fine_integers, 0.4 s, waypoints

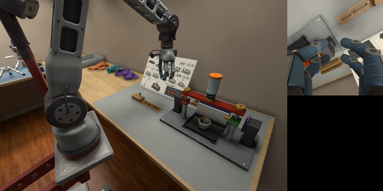R 794 27 1006, 0 0 -100, 30 95 0, 22, tips 18 -20 146, 18 18 146, -18 19 146, -18 -19 146. Base. Camera 355 -488 1291, 42 75 -52, 85 -52 -6
79368,2656,100601,4774,31042,-52,2224,1827,-2014,14596,1842,1809,14594,-1842,1868,14577,-1842,-1872,14580,0,0,0

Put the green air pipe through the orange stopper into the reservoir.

76444,15221,93930,4763,31015,58,2783,1817,-2161,14630,1842,2199,14713,-1842,2247,14695,-1842,-2249,14698,-22,8,-2
